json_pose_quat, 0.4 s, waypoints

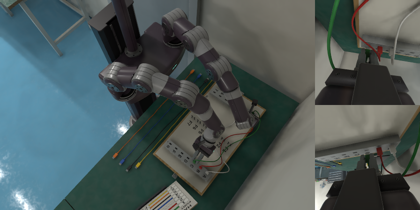R 495 -184 82, 2 -61 -79, 100 0 2, 15. L 574 189 85, 1 61 -79, -100 0 -1, 15. Base. Camera 614 -427 1305, -35 26 -90, 75 66 -10
{"right": {"position": [0.495, -0.184, 0.082], "rotation": [0.235, 0.670, 0.668, -0.223], "gripper": 0.015}, "left": {"position": [0.574, 0.189, 0.085], "rotation": [0.232, -0.670, 0.669, 0.225], "gripper": 0.015}, "base": [0.000, 0.000, 0.000]}

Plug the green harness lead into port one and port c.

{"right": {"position": [0.495, -0.182, 0.073], "rotation": [0.231, 0.671, 0.669, -0.220], "gripper": 0.000}, "left": {"position": [0.574, 0.189, 0.075], "rotation": [0.234, -0.670, 0.668, 0.225], "gripper": 0.000}}
